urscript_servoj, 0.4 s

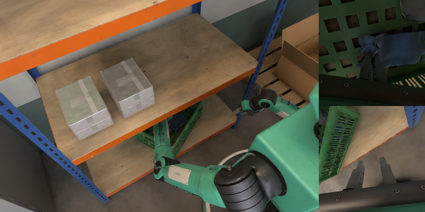R joints -5 25 -21 129 20 -86 59, 435 -172 351, 40 23 -89, -34 -86 -38, 31. L joints 37 16 -45 56 46 -70 32, 661 161 175, 7 -21 -98, 16 -96 21, 4. Torso joints 214. Camera 5 480 1412, 54 -23 -81, -49 -87 -7
servoj([-0.0802, 0.4277, -0.3735, 2.2529, 0.3561, -1.4962, 1.0261]) # right
rq_move(184) # right
servoj([0.6457, 0.2718, -0.7814, 0.9742, 0.7971, -1.2184, 0.5502]) # left
rq_move(246) # left
set_torso([0.214])

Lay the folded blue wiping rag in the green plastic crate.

servoj([0.6782, 0.2497, -0.8445, 0.8384, 0.7006, -1.2388, 0.5584]) # left
rq_move(255) # left
